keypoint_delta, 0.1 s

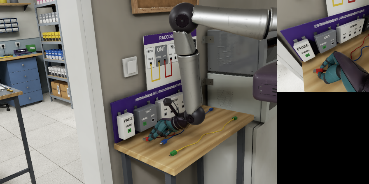R 15 482 1030, -75 66 -1, -1 1 100, 4, tips 16 32 124, 16 57 125, 6 44 64, -10 41 57, -22 41 52. Base. Camera 522, -2 26 96, 100 8 0

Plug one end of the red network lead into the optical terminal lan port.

R528490459503502563516502552t501516495i503486494m500501499r500501499l500500500
